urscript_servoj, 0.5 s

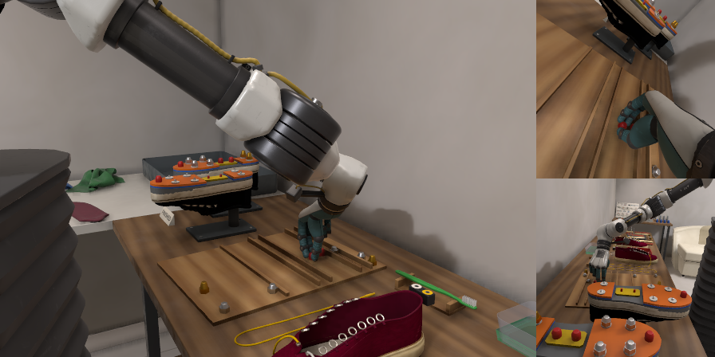R joints -5 54 74 81 -45 -42, 375 -556 23, 0 0 -100, 96 28 0, 8, tips 15 35 124, 24 56 125, 6 58 125, -9 40 62, -21 40 56. Torso joints 419. Base. Camera -530 -368 418, 97 -10 -24, -10 -99 -1
servoj([-0.0887, 0.9501, 1.2925, 1.4147, -0.7882, -0.7341])
rq_move(234)
set_thumb([0.015, 0.035, 0.124])
set_index([0.024, 0.056, 0.125])
set_middle([0.006, 0.058, 0.125])
set_ring([-0.009, 0.040, 0.062])
set_little([-0.021, 0.040, 0.056])
set_torso([0.419])
set_base([0.000, 0.000, 0.0000])

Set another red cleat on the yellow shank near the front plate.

servoj([-0.1386, 1.0141, 1.3672, 1.4360, -0.7702, -0.6629])
rq_move(255)
set_thumb([0.016, 0.042, 0.122])
set_index([0.023, 0.052, 0.124])
set_middle([0.006, 0.054, 0.124])
set_ring([-0.010, 0.041, 0.058])
set_little([-0.021, 0.040, 0.053])
set_base([0.000, 0.000, 0.0002])
